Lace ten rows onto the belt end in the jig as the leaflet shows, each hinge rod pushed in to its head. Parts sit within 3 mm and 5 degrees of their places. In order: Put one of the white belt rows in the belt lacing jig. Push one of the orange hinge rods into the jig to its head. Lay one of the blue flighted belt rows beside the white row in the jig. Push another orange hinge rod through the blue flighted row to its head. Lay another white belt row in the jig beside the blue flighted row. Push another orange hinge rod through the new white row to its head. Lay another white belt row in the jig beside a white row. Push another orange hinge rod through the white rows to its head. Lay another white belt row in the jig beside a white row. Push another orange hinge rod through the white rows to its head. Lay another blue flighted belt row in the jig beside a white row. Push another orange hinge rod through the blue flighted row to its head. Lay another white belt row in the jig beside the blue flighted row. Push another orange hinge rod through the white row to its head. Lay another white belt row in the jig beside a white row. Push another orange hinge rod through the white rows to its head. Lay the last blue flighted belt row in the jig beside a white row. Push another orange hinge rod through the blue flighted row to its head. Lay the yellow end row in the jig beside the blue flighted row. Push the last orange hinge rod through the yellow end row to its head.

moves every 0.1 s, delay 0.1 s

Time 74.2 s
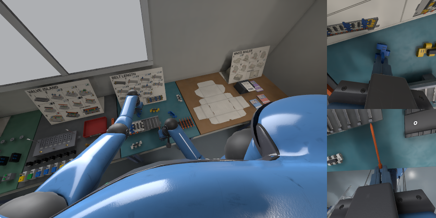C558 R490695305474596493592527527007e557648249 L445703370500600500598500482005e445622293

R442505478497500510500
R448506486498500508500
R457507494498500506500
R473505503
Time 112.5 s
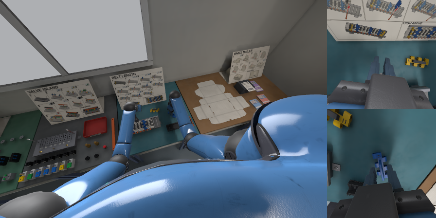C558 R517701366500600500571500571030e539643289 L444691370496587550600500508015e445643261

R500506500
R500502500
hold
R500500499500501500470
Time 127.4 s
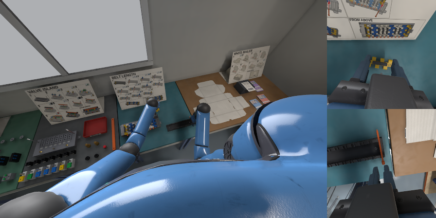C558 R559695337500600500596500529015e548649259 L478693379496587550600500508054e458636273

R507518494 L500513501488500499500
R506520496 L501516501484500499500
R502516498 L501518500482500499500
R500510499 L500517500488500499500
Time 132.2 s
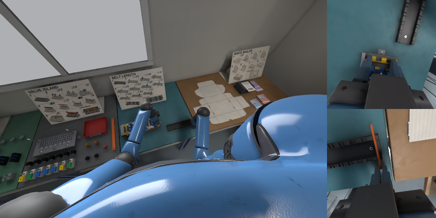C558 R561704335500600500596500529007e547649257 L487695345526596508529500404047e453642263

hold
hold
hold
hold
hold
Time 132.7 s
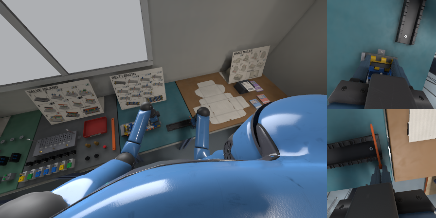C558 R561704335500600500596500529007e547649257 L487695345526596508529500404054e453642263

hold
R498492498 L500492500
R493485496 L498483501
R479486488499500502500 L488474504
R465490481498500505500 L478468507
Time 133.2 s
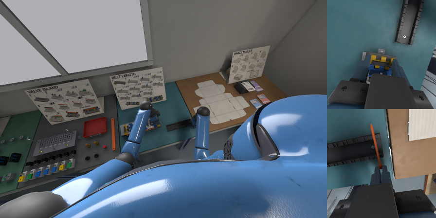C558 R558700334500600500596500529007e547649254 L486690345526596508529500404054e452642263

R454494475498500508500 L471468510
R447496472497500510500 L469473511
R445498472497500512500 L475481509
R444500472496500514500 L484487506
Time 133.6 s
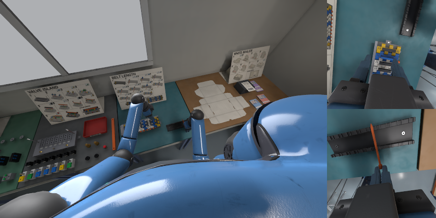C558 R541697324490599497595510528007e548648247 L475679349526596508529500404054e449640267

R444501473496500514500 L493494503
R444501474496500513500 L498498501
R443501476497501513500
R444502479497501511500
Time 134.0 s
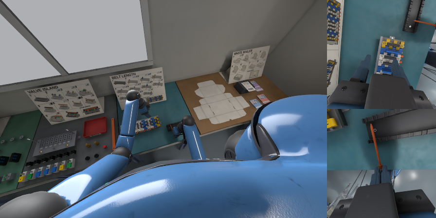C558 R513698311470595491591531527007e554647239 L471675350526596508529500404054e448639269

R450502487498500508500
R460501495498500506500
R475500503499500504500
R489500509
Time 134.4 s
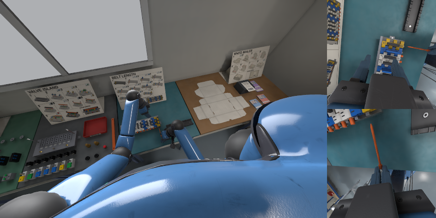C558 R494698306461591488587541526007e556647244 L471675350526596508529500404054e448639269

R496500510
R498500508
R499500505
hold
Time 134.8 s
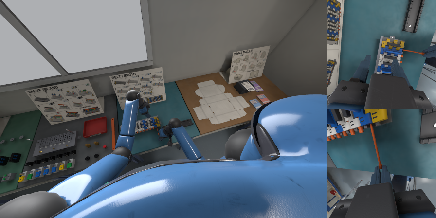C558 R491698309459591488587542526007e555648247 L471675350526596508529500404054e448639269

R500500500
hold
R499500501
R498500507
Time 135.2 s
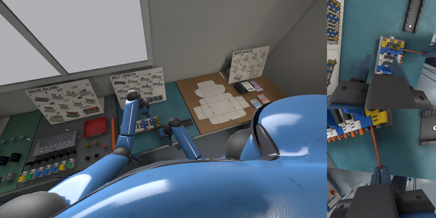C558 R491698310460591488587542526007e554648247 L471675350526596508529500404054e448639269

R496500515
R494499521
R492499525
R492500527
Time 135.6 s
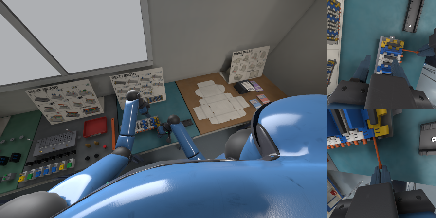C558 R489698317460591488587542526007e550649255 L471675350526596508529500404054e448640269

R493500526
R494499521
R496499514
R498499508
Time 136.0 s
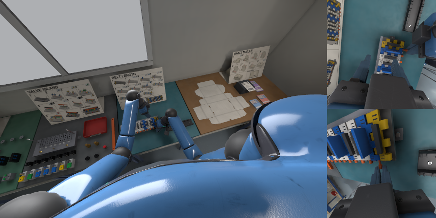C558 R486699326460591488587542526007e546649262 L471675350526596508529500404054e448639269

R499500504500500500510
R499500501500500500508
R500500499
hold
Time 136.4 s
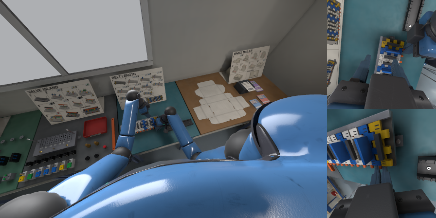C558 R485698329459590488587543526015e545649265 L471675351526596508529500404054e448640269

hold
hold
hold
hold
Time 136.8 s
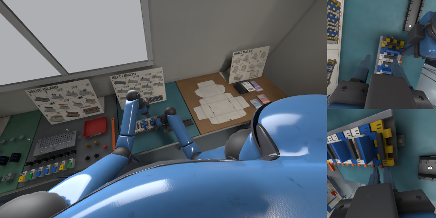C558 R485698329459590488587543526014e545649264 L471675350526596508529500404054e448640269

hold
R506496496500501499540
R509490493501501497540
R510481496506501490540
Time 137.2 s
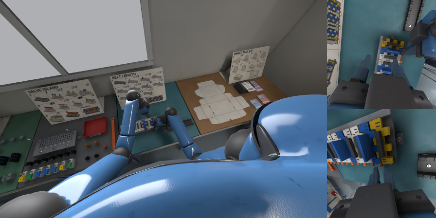C558 R487696327461591489588541526022e546649262 L471675350526596508529500404054e448639269

R509475500511501483540
R508473502514501480534
R507475503513501480500
R505479503509501485500
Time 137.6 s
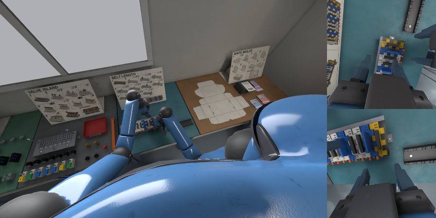C558 R491685328488599508595510529070e545649262 L471675351526596508529500404054e448639269

R504483502506501491500
R503491501503501496500
R501497500
hold
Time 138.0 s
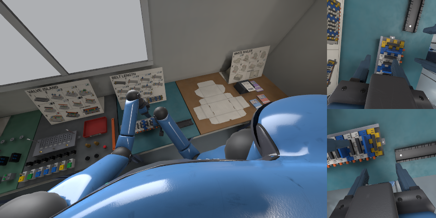C558 R492680328496599514596500528070e544649263 L471675350526596508529500404054e448639269

hold
hold
hold
hold
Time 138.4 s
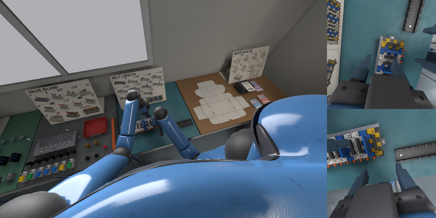C558 R492680328496599514596500528070e544649263 L471675350526596508529500404054e448639269

hold
hold
hold
R500500500
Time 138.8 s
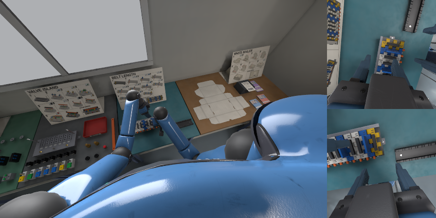C558 R492680328496599513596500528070e544649263 L471675350526596508529500404054e448639269

hold
hold
hold
hold
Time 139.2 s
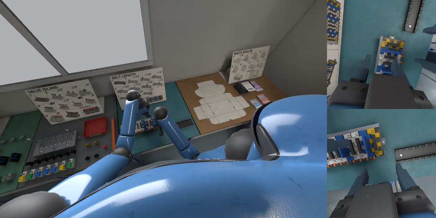C558 R492680328496599513596500528070e544649263 L471675350526596508529500404054e448639269

done
